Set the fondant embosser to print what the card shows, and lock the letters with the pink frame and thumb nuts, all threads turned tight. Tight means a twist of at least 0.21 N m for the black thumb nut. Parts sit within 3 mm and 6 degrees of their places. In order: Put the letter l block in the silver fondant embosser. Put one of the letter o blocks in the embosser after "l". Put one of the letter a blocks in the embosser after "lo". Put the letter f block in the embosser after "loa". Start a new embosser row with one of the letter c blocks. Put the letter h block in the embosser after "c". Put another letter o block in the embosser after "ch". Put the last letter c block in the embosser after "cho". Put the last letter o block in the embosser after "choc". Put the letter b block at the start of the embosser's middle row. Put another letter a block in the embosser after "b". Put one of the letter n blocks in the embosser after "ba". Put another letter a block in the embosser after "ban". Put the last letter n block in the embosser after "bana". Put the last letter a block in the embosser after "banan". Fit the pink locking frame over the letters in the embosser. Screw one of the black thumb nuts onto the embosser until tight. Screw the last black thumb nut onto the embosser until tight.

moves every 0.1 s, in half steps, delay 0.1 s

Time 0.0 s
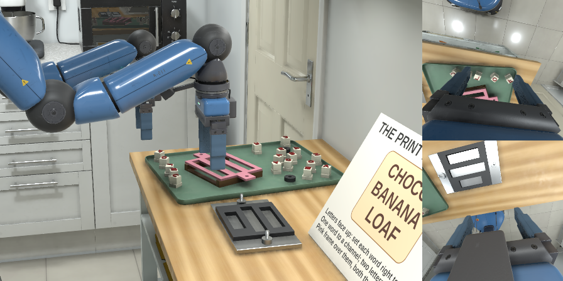C518 R502619581500600500520500402094e429585562 L459639691500600500479500598094e385597664

hold
R498494501502500493500
R494484502506498482500
R471478500506496476500
R441478497508494475500
R412484497508492477500
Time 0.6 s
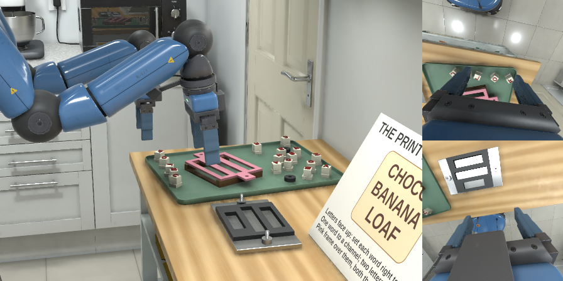C518 R498615581514599504522501403094e422590560 L459639691500600500479500598094e386597664

R389492497506488482500
R376498494504488484500
R374500492505488486500
R386500493503488489500
R405500494501490489500
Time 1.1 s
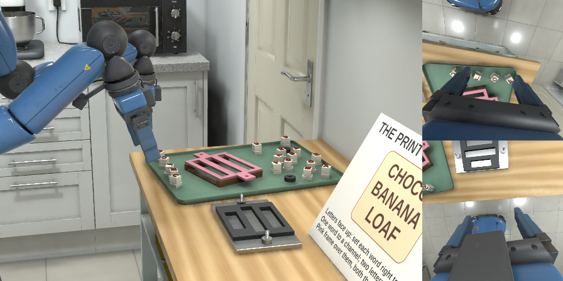C518 R467613580529595512533501406094e390601552 L459639691500600500479500598094e386597664

R433500497500492494500
R462502498498496501500
R485502500
hold
hold
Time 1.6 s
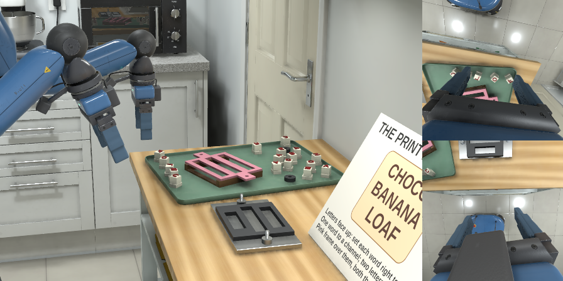C518 R454614579532594512537500407094e374602547 L459639691500600500479500598094e386597664

hold
hold
B502502496
B508507485
B516513472
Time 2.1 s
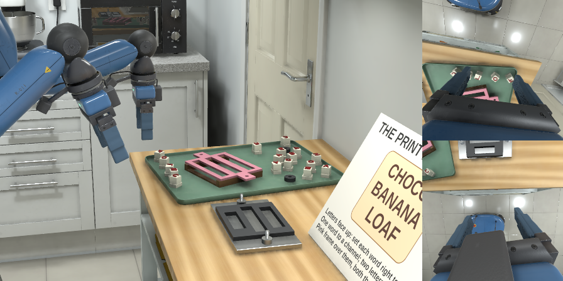C518 R455613578532594512536500407094e374602547 L460639690500600500480500598094e386597664

B524518459
B529522450
B533525444
B533526443
B532524445
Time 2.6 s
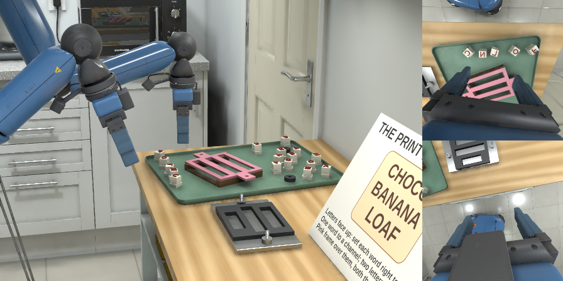C518 R463614574533594506519500402094e377602555 L488639683500600500498500600094e408597670

B528521451
B522517461
B514512473
B507505487
hold
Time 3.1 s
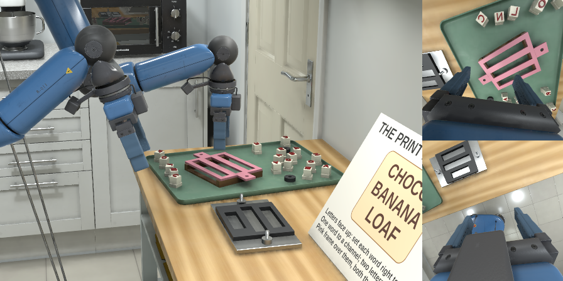C518 R469614568534594501504500400094e382602564 L510639672499600500513500599094e431597671

hold
hold
hold
hold
hold
